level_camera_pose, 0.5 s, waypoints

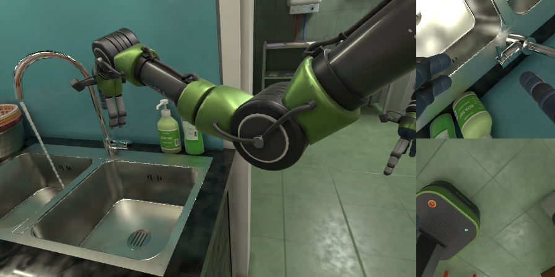R 537 423 563, -1 100 2, 81 0 58, 126, tips 0 -75 146, 12 74 147, -12 74 147. L -295 224 598, -33 90 28, -54 -42 73, 66, tips 0 42 146, 12 -41 147, -12 -41 147. Camera 1270, -4 48 88, 100 8 0
R634606391499600502581500558126t500500500i500500500m500500500 L426556400467590528446458573066t500500500i500500500m500500500

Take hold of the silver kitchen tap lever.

R634630391 L426556400467590528446458573067
